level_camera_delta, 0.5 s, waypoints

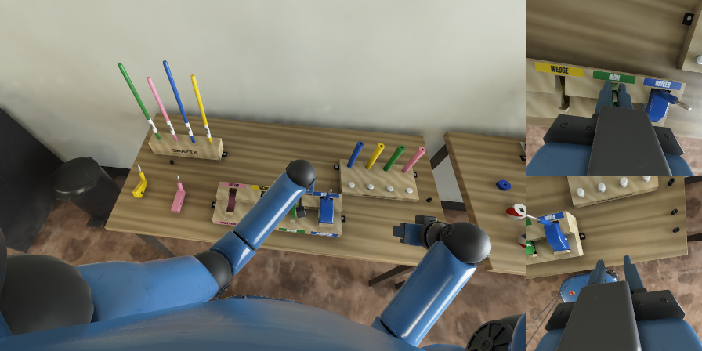R 387 684 238, 4 91 41, 99 0 -11, 34. L 109 770 412, 6 95 30, 99 -2 -15, 14. Base. Camera 872, 0 85 52, 100 0 0

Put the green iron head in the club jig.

R500500500 L501511499500498501486 B500500500
